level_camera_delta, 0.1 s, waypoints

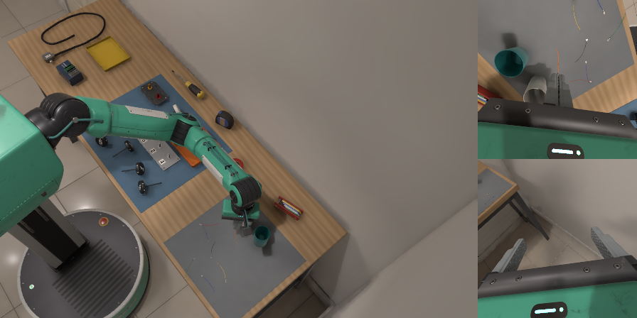R -460 1183 -58, 80 60 1, -3 5 -100, 110. L 46 1258 475, -9 99 -11, -100 -8 6, 0. Camera 1389, 4 87 50, 100 -4 0

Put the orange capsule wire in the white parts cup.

R499500500 L518484540522516501500
